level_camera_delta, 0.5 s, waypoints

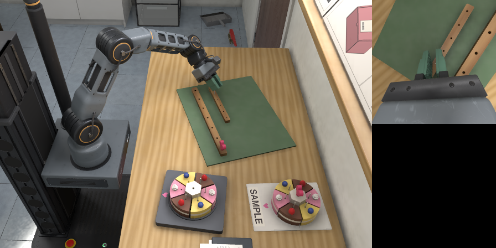R 121 936 1122, 57 71 -42, -59 0 -81, 12. Base. Camera 1002, 0 72 70, 100 0 0

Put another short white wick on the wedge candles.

R500510500500500500500 B500500500
